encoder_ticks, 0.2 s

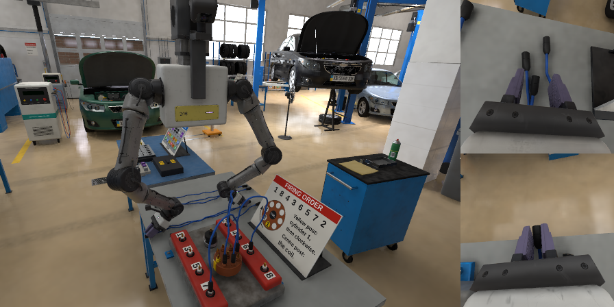R joints 32 20 -130 84 30 -98 13, 143 -267 29, 13 -76 -64, -99 -17 0, 16. L joints 18 30 -112 90 23 -104 17, 62 283 47, -7 76 -64, 100 9 0, 45. Torso joints 682. Base. Camera 1182 -300 849, -85 37 -37, 38 92 4
2415,2280,570,3000,2392,936,2196,16,2253,2390,775,3074,2310,862,2239,45,682,0,0,2048

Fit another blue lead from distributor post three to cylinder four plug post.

2416,2280,570,3000,2392,936,2196,0,2248,2381,776,3046,2307,881,2233,22,682,0,0,2048
